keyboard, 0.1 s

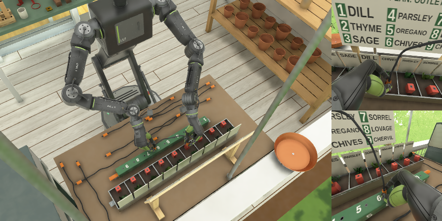R -26 1343 615, 60 78 -17, -20 -6 -98, 1, tips 17 35 124, 16 57 125, 7 45 63, -10 43 56, -22 42 51. L 149 1297 622, -39 77 -50, -81 -3 59, 2, tips 14 -33 124, 17 -55 126, 7 -45 63, -10 -43 56, -22 -42 51. Base. Camera 2206, 2 85 53, 100 -3 0

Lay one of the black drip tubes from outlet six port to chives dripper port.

R> r1 s1 x1 thumb 0 -8 2 index -1 8 2 L> r1 s1 x2 thumb -1 8 2 index -1 -9 3
